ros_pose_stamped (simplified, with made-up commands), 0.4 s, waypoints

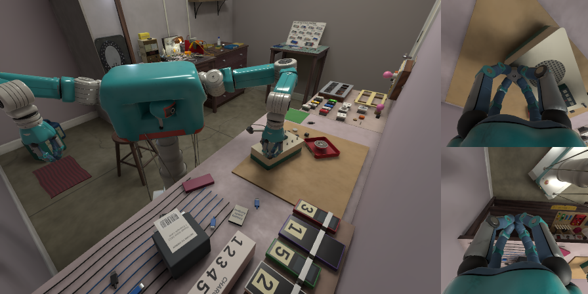R 369 -318 177, 0 1 -100, 3 100 1, 5, tips 0 -9 124, 9 0 124, 0 9 123, -9 0 123. L 395 436 85, 0 -1 -100, -85 -52 0, 17, tips 0 15 123, 16 0 123, 0 -15 123, -15 0 122. Base. Camera 984 138 598, -79 13 -60, 18 98 -2
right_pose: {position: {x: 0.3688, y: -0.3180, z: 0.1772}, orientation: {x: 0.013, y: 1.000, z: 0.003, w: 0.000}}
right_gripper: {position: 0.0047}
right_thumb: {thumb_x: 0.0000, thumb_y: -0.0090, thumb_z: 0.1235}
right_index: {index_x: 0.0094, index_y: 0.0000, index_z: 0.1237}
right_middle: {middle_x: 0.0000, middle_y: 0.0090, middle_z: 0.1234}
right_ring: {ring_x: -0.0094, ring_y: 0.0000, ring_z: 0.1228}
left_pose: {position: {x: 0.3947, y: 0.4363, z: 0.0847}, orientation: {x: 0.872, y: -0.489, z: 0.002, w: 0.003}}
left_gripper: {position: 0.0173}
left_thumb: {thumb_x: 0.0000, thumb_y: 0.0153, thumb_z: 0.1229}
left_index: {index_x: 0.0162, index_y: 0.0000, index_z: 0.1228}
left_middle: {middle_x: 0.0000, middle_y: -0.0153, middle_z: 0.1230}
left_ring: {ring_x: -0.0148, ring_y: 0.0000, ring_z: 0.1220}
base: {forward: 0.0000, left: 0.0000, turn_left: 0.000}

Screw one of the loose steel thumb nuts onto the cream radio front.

right_gripper: {position: 0.0041}
right_thumb: {thumb_x: 0.0000, thumb_y: -0.0088, thumb_z: 0.1234}
right_index: {index_x: 0.0098, index_y: 0.0000, index_z: 0.1234}
right_middle: {middle_x: 0.0000, middle_y: 0.0092, middle_z: 0.1227}
right_ring: {ring_x: -0.0091, ring_y: 0.0000, ring_z: 0.1226}
left_pose: {position: {x: 0.3942, y: 0.4365, z: 0.0811}, orientation: {x: 0.844, y: -0.537, z: 0.002, w: 0.003}}
left_gripper: {position: 0.0014}
left_thumb: {thumb_x: 0.0000, thumb_y: -0.0089, thumb_z: 0.1068}
left_index: {index_x: -0.0150, index_y: 0.0000, index_z: 0.0995}
left_middle: {middle_x: 0.0000, middle_y: 0.0183, middle_z: 0.0975}
left_ring: {ring_x: 0.0144, ring_y: 0.0000, ring_z: 0.1003}
base: {forward: -0.0002, left: 0.0000, turn_left: 0.000}
